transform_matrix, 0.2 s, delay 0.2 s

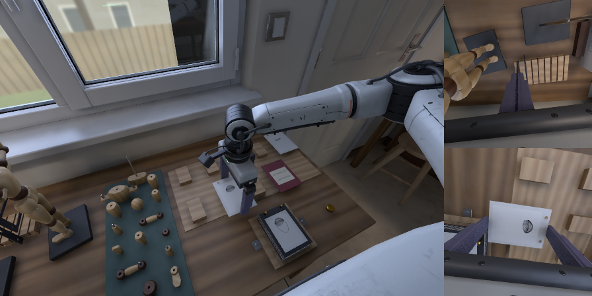R 416 -184 78, -1 0 -100, 100 2 -1, 123. L 548 402 152, 10 -1 -99, -10 100 -2, 2. Base. Camera 146 -31 571, 66 -27 -70, -38 -92 0
right matrix: -0.021 1.000 -0.008 0.416 1.000 0.021 0.002 -0.184 0.002 -0.008 -1.000 0.078; gripper: 0.123
left matrix: -0.990 -0.097 0.103 0.548 -0.099 0.995 -0.012 0.402 -0.102 -0.023 -0.995 0.152; gripper: 0.002
base: 0.000 0.000 0.000

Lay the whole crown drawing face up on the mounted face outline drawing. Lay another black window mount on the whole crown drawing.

right matrix: -0.021 0.996 -0.091 0.325 1.000 0.021 0.001 -0.246 0.003 -0.090 -0.996 0.091; gripper: 0.120
left matrix: -0.990 -0.056 0.130 0.542 -0.058 0.998 -0.009 0.404 -0.129 -0.017 -0.992 0.266; gripper: 0.000
